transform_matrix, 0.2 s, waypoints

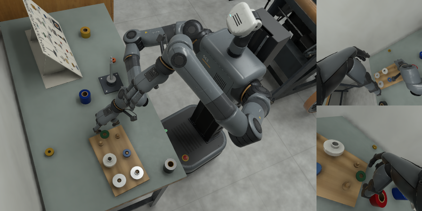R 619 -96 849, 0 1 -100, 98 -19 0, 35, tips 17 10 115, 27 81 114, 6 44 75, -13 40 67. L 534 13 1235, 0 0 -100, -100 0 0, 96, tips 17 13 122, 29 -106 123, 6 -107 125, -18 -107 121. Base. Camera 870 414 2058, -38 -35 -86, -82 55 14
right matrix: 0.186 0.983 -0.001 0.619 0.982 -0.186 0.015 -0.096 0.014 -0.004 -1.000 0.849; gripper: 0.035; thumb: 0.017 0.010 0.115; index: 0.027 0.081 0.114; middle: 0.006 0.044 0.075; ring: -0.013 0.040 0.067
left matrix: 0.000 -1.000 0.000 0.534 -1.000 0.000 0.000 0.013 0.000 0.000 -1.000 1.235; gripper: 0.096; thumb: 0.017 0.013 0.122; index: 0.029 -0.106 0.123; middle: 0.006 -0.107 0.125; ring: -0.018 -0.107 0.121
base: 0.000 0.000 0.000

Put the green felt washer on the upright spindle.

right matrix: 0.185 0.983 0.001 0.628 0.983 -0.185 0.016 -0.097 0.016 -0.002 -1.000 0.822; gripper: 0.033; thumb: 0.017 0.013 0.113; index: 0.027 0.080 0.114; ring: -0.013 0.040 0.066
left matrix: 0.000 -1.000 0.000 0.534 -1.000 0.000 0.000 0.013 0.000 0.000 -1.000 1.236
